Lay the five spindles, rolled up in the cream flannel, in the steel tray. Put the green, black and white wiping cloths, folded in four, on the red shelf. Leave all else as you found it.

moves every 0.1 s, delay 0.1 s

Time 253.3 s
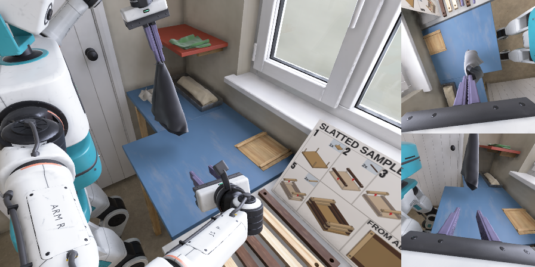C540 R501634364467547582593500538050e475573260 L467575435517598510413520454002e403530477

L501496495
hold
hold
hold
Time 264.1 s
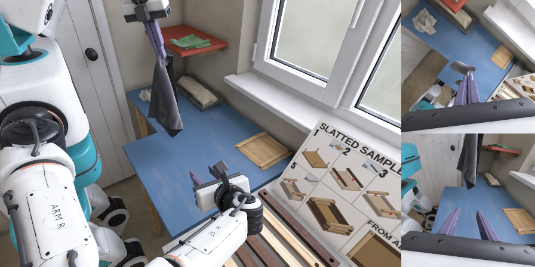C540 R501634364467547582593500538050e475573260 L468573435517598512597485484002e394515469

hold
hold
hold
hold
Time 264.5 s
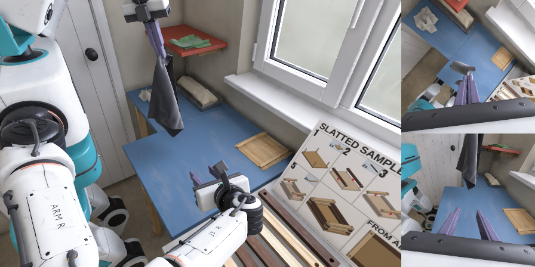C540 R501634364467547582593500538050e475573260 L468573435517598511598484486002e394515469

hold
hold
hold
hold
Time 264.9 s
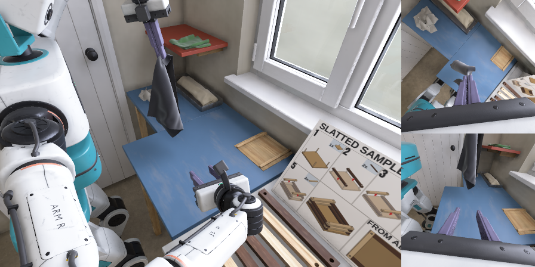C540 R501634364467547582593500538050e475573260 L468573435517598511598485486002e394515469

hold
hold
hold
hold
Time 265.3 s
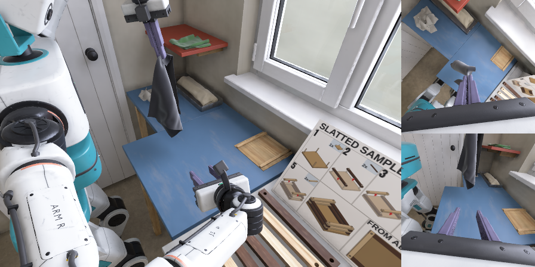C540 R501634364467547582593500538050e475573260 L468573435517598511598485486002e394515469

hold
hold
hold
hold
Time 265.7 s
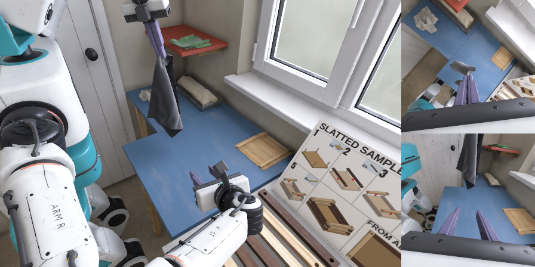C540 R501634364467547582593500538050e475573260 L468573435517598511598485486002e394515469

hold
hold
hold
hold
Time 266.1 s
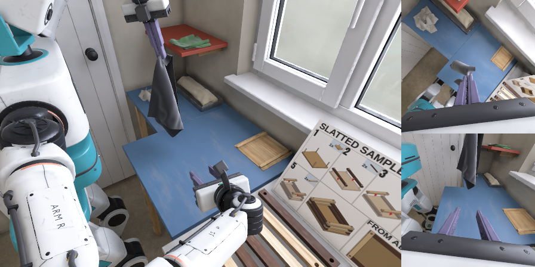C540 R501634364467547582593500538050e475573260 L468573435517598511598485486002e394515469

hold
hold
hold
hold
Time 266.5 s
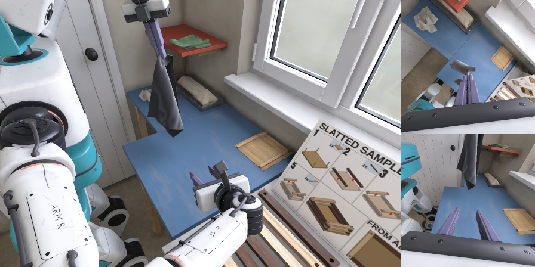C540 R501634364467547582593500538050e475573260 L468573435517598511598485486002e394515469

hold
hold
hold
hold
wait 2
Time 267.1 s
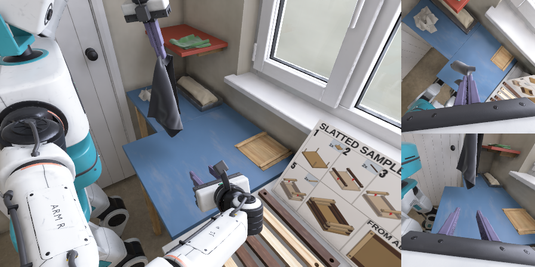C540 R501634364467547582593500538050e475573260 L468573435517598511598485486002e394515469

hold
hold
hold
hold
